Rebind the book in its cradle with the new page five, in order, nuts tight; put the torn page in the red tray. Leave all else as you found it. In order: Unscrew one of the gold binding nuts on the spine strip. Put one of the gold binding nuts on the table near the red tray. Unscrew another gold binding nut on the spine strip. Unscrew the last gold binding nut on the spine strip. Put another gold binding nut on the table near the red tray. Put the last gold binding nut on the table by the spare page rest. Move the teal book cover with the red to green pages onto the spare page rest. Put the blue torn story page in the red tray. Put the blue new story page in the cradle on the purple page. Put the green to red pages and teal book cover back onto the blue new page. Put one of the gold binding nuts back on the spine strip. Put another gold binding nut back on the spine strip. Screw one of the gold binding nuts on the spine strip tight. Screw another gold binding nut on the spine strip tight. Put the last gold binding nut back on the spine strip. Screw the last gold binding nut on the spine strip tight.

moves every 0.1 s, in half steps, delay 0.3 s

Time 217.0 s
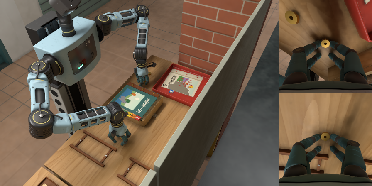C545 R462759421500600500592500461021t519481631i519519631m481519630r481481631e395682390 L491759527500600500533500406018t518517631i519482632m481482631r481515631e492683600

Ri500494498m500498500r500502500 Lt500492498i500509498m500505498r500494498
Rt500505499 Lt500492498i500511497m500506498r500493497
hold
hold
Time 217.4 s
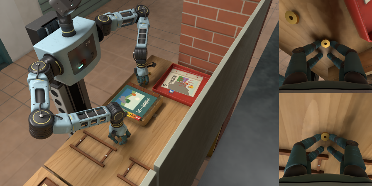C545 R462759421500600500592500461017t519483630i519516630m481511628r481489628e395682390 L491759527500600500534500406019t518517631i519482631m481486631r481512631e491683600

hold
Lt500496499i500508498m500498500r500501501
Li500507498r500502501
R498498500 L498498500
R498490500 L498492500
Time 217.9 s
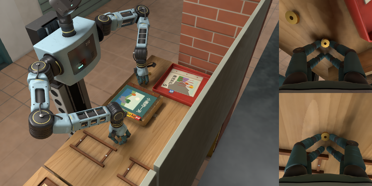C545 R462759421500600500592500461016t519484630i519516630m481510628r481490629e395682390 L491759527500600500534500406017t518516631i519482631m481491629r481506628e492683600

R498480500 L498482500
R498464500 L498466500
R498456500 L498456500
R498464500 L498464500
